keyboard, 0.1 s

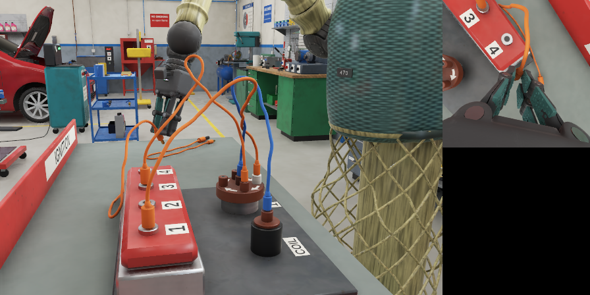R -144 204 968, -22 95 -24, -75 -1 66, 14. Base. Camera 384, 0 25 97, 100 0 0

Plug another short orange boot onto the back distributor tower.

> d8 r1 s5 k1 q4 j1 x14
